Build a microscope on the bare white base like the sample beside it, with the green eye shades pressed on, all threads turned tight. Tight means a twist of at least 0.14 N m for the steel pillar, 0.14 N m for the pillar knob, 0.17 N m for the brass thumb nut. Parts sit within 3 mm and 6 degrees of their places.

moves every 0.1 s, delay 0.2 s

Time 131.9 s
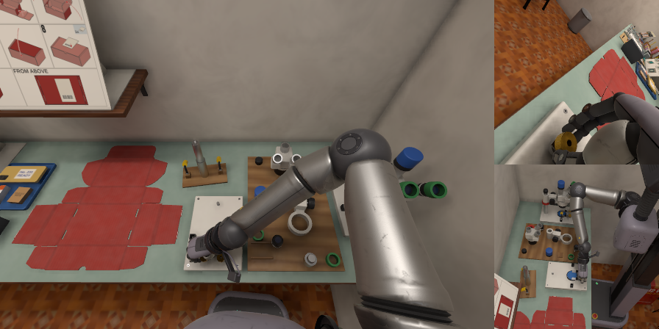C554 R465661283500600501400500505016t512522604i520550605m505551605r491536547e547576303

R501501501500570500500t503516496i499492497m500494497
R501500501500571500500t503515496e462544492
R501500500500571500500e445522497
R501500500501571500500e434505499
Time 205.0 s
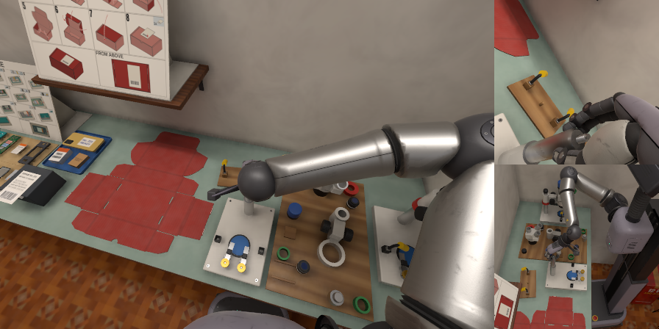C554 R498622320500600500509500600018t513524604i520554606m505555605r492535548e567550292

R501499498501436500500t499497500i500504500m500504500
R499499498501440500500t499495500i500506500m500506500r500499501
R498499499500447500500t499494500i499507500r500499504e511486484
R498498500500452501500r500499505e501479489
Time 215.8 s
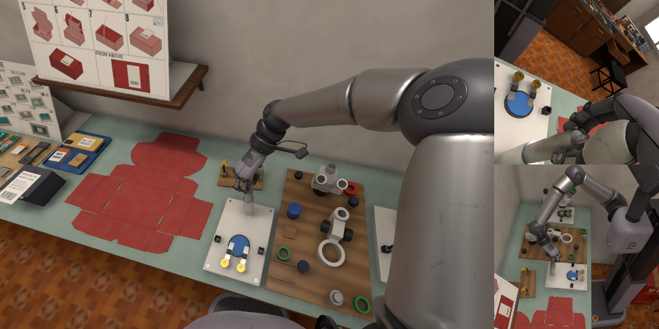C554 R498622320500600500437500422020t513521605i521554606m505554606r492534555e545536292

R500499498500566500500t502519495i498494498m500493497r500500497e524474474
R499499499500569500500t503515496i499495498m500494498
R498499499500570500500t504515496i499494498m500493497
R499499498500570500500t504517495i499493498m500492497r500500498
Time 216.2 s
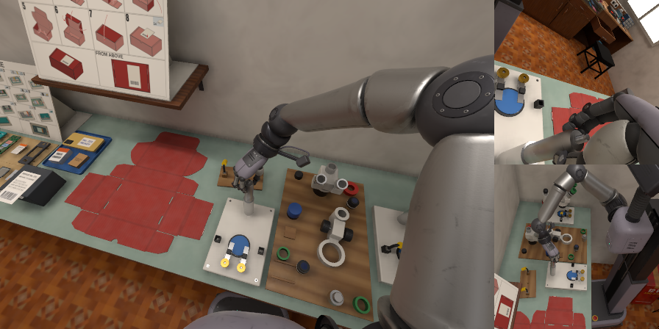C554 R497622320500600500406500466018t511523605i520554606m505554605r492534554e552529285

R499499498499570500500t504519494i499493497r500500498
R499499499499570500500r500500498
R499499499500570500500r500500498e494492493
R499499498500570500500m500492496r500500498
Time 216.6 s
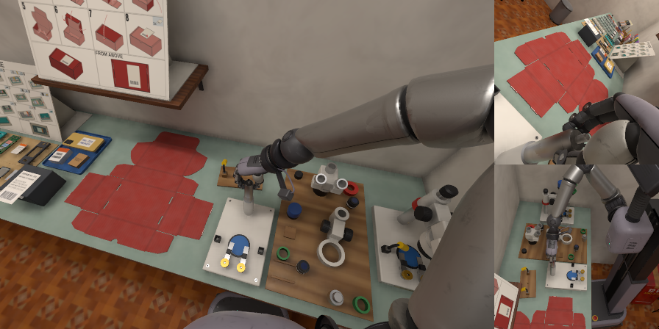C554 R497622320500600500411500546018t512523605i520553605m505554605r492534551e555522277

R499499498500570499500
R499499499500570499500t504518494i498492498r500501498e454494505
R498499498500562499500t503513496i498494498m499493497
R498499498501524500500t501505499i499498499m500498499r500500501
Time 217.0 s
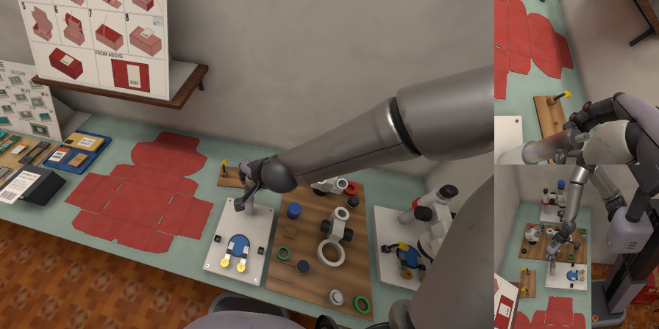C554 R498622320500600499474501596018t512524605i521554605m506554605r492534549e546520278

R498499499500480500500t499499500i500501500m500501500r500499501
R499498499500448500500t500498500i501502500m500502500
R500499499500434500500t500497500i501503500m500503500
R500500498500431500500t500496500i500504500m500504500
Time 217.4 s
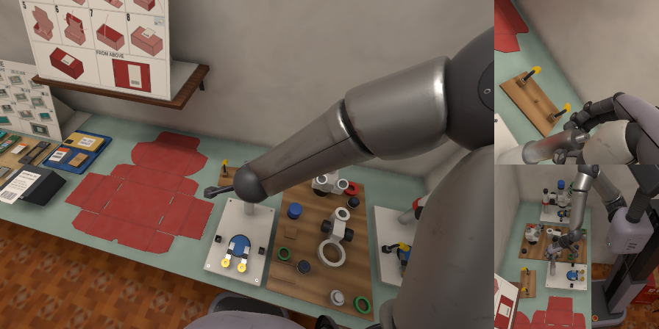C554 R498622320500600500493500600021t512522605i520555605m505556605r492534549e546520278

R500500498500430500500t500494500i500506500m500506500r500500503
R500500499500431500500i499505500r500500505
R500499499500430500500t500497500
R500500499500430500500r500500503e494516519
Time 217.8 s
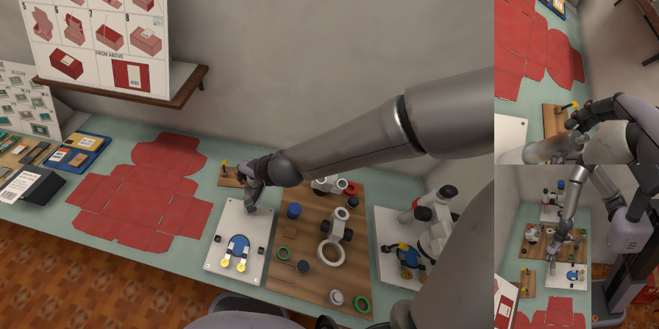C554 R497622320500600500423500564031t512517605i521560605m505561605r492534550e555522277

R501500498500430500500t500507500i500496500m500496500r500500502
R500500498499431500500m500495500
R500499498499431500500i500496500m500495500
R500500499499431499500t500505500i500496500m500495500e472526526
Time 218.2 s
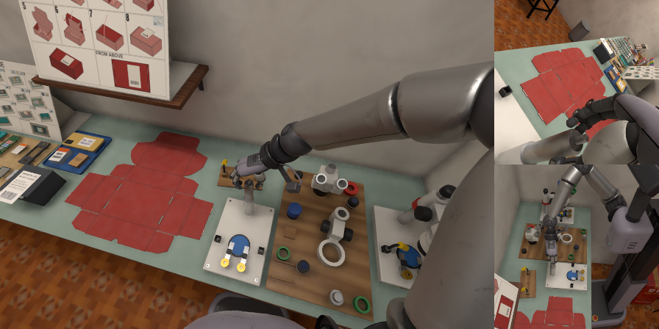C554 R498622320500600501401500487030t512518605i520561605m505561605r492534555e552528284

R500499499499435500500t500500499i500496500m500495500
R499499499499454500500t500499500i500496500m500495500
R498499498499475500500i500496500m500500499
Rm500501500
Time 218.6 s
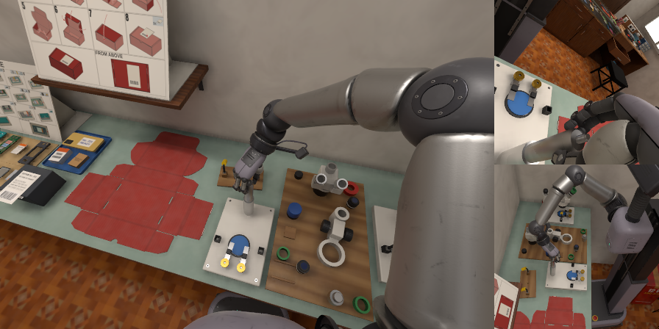C554 R498622320500600500439500421021t513522605i520556605m505556606r492534555e544536292

Rt500507498m500497498
Rt501513496i499496498m500493498r500500498
Rt501509498i499498499m500495499
R499499499500513500500t501510498i499497499m500495499r500500497
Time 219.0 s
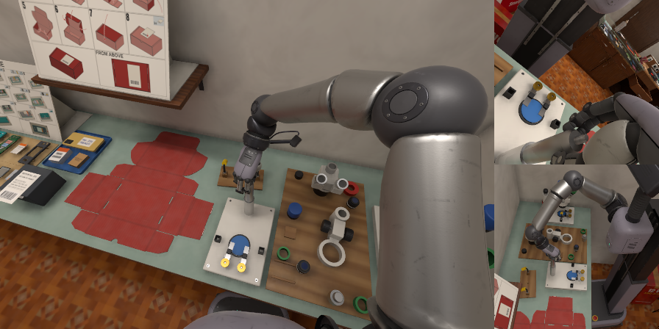C554 R498622320500600500450500413020t512521604i520554605m505555605r492534555e542537293

R499499498501534500500t501512497i499496499m500494498
R499499499501554500500r500500498e524479482
R499499499500565500500i499495499r500500498
R499499499500569500500r500500498
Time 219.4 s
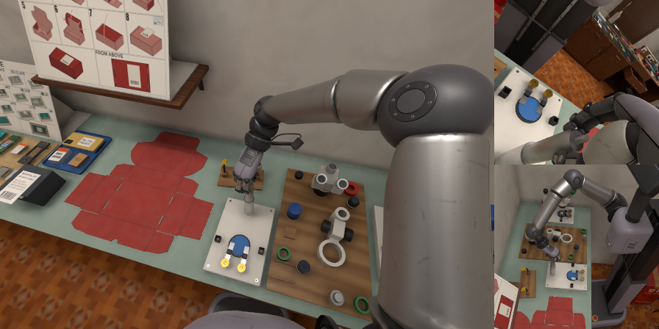C554 R498622320500600500433500426019t512522604i520554605m505554605r492534552e547534290

R499499499500570500500
R499499499500570500500t503514496m499493497r500500498
R500499499500569500500t503516495i499494498m499492497r500500498
R500499499500569500500t504518495
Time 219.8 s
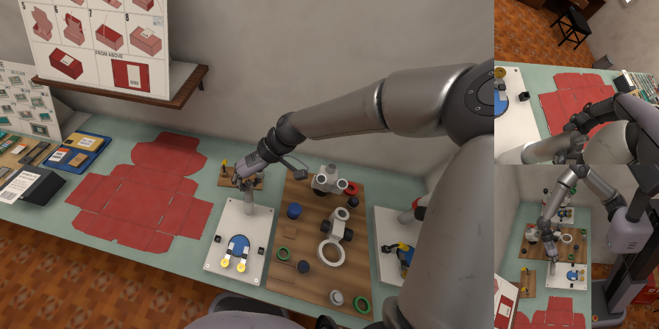C554 R497622320500600500400500497019t511522604i520553605m505554605r492534550e554526281

R499499499500569500500r500501499e498490490
R499499499500570500500i499493498
R500499499500569499500r500501499
R499499499500569499500e460494505
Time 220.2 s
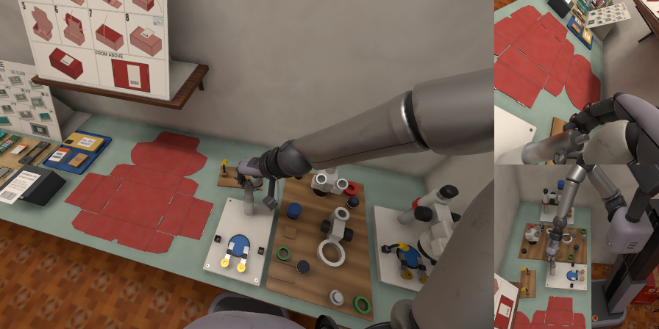C554 R497622320499600500423500564018t512523604i519553605m505554605r492534548e555522277

R499499499500569499500
R499500498500545499500t501508498i500496499m500495499
R499500498500502500500t499500500i500499500m500499500
R499499498500462500500t500498500i500502500m500501500
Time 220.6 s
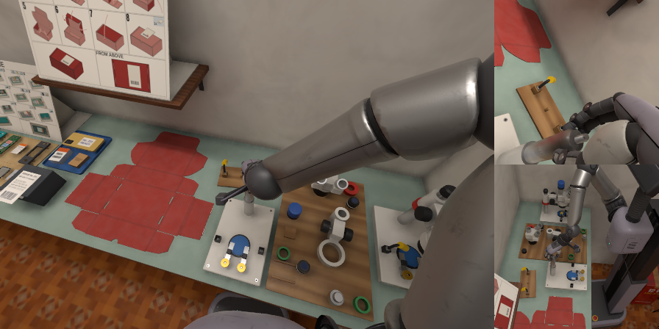C554 R498622321500600500503500600018t513523604i520554605m505554605r492535547e541520279

R500499498500439500500t500497500i500503500m500503500
R500500498500431500500t500497500i500504500m500504500
R499500498500430500500t500494500i500507500m500507500r500499502
R499500499501430500500t500496500r500499505
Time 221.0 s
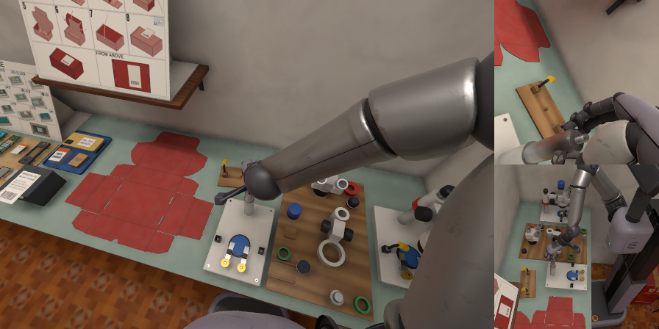C554 R497622320500600500465500594023t513521604i520557605m505557606r492535547e551521277

R500499499500430500500r500499506
R501500499500430500500i500501500m501501500e497513515
R501500499500431500500r500500504
R500500499499431500500t500506500i500494500m501494500
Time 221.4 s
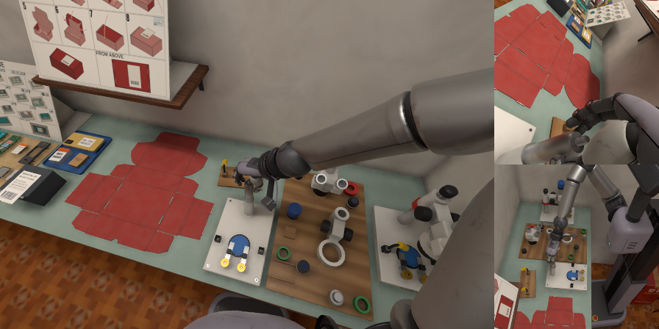C554 R497622320500600500407500538034t512517604i520563606m505563606r492534552e555524280

R500499498499431500500t500505500e481524527
R500500498499430499500t500505500i500494500m500494500
R500499498500430500500t500504500i500494500m500494500
R499499499499455500500t500499500i500494500m500494500
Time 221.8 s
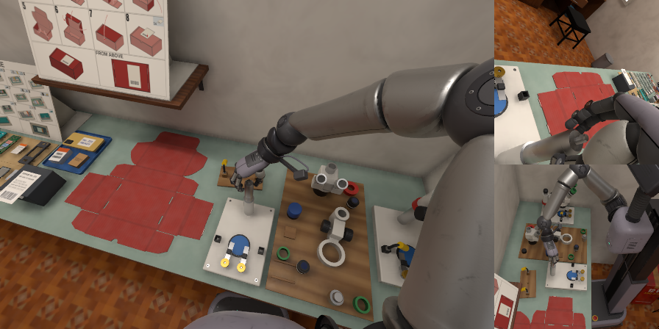C554 R498622320500600500409500458025t513521604i520558606m506558606r492534555e549532288

R499499499499499500500i500494500m500494500
R500500498500539500500t500504499i500498499m500497499e515485486
R501499498500561500500t501512497i499496498m499496497r500500498
R501499499500568500500t502519495i499494497m499494496
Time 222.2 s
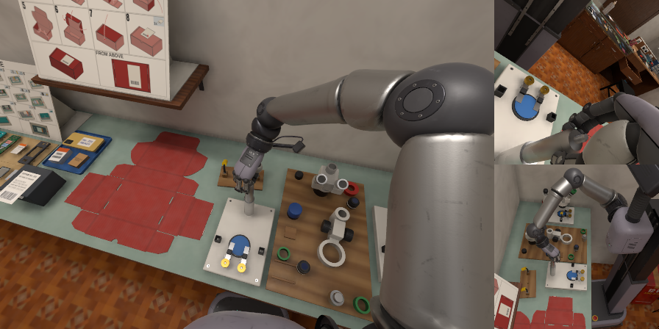C554 R498622320500600500436500423021t513520605i520553606m506553606r492534555e546536291

R499499500499570500500t503519495i499493498m499492496r500500497
R499498499500570500500m500491496
R499498499500570500500r500500498
R499499499500570500500r500500498
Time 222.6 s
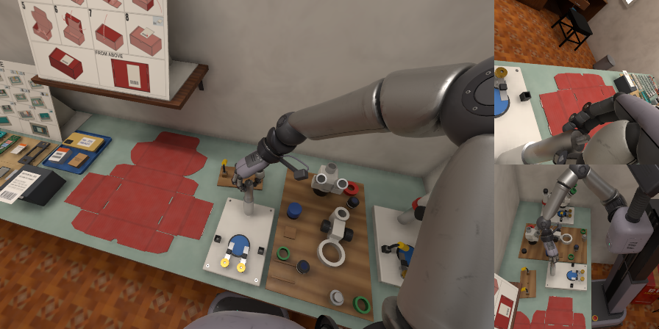C554 R497622320500600500400500497018t512523604i521552605m505554605r492534553e554526281

R499499499500570500500i498492497r500500498e500491490
R500499499500570500500
R500499499500569499500t504517495r500500498
R500499499500569499500e461494505
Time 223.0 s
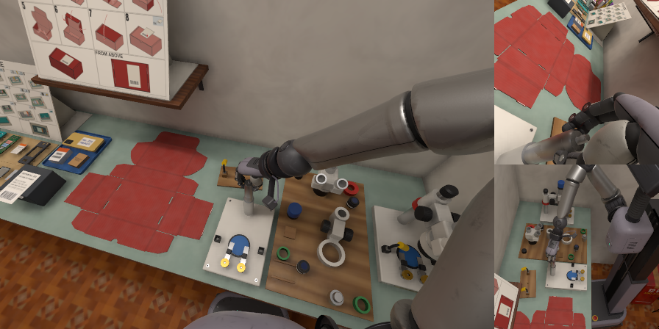C554 R497622320499600500430500571018t511523604i520552605m506554605r492534551e554522277

R500499499500569499500
R499499498500557499500r500501498
R499499497501536499500
hold
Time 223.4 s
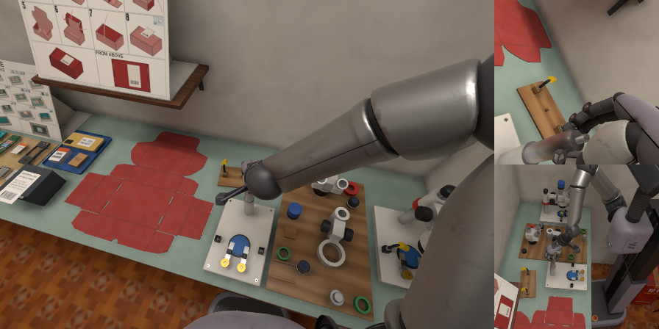C554 R498622321500600499503501600018t513523604i520553605m506554605r492534549e541521279

hold
Rm499490496r499501499
hold
R499499498499495500500t502512497i499493498m500492497r500501500
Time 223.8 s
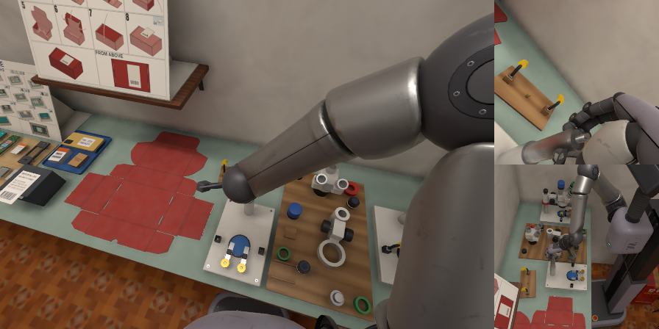C554 R498622320500600500526500597018t513524604i520554605m506554605r492535547e537521279

R499499499499476500500t501504499i499497499m500497499r501500500
R499498499500454501500t500499500i500501500m500501500r501499501
R499498498500438501500t499498500i500502500m500502500
R499499498500432500500t499497500i500503500m500504500
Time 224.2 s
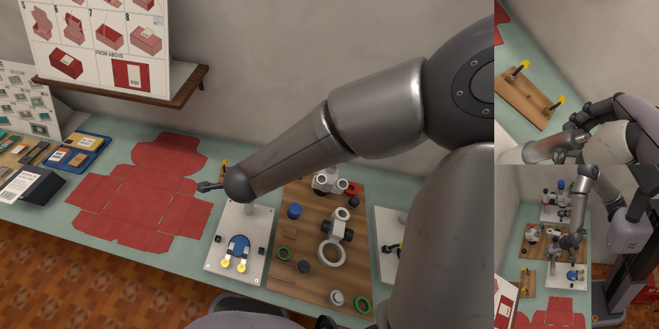C554 R498622320500600500512500599019t514523604i520554605m505555606r492536547e542520278

R500500498500430500500t499496500i500504500m501504500
R500500499500430500500t499494500i500507500m500507500r500499503
R500500499500430500500t500496500m500505500r500499505
R500500499500430500500t500498500r499500506e499510512
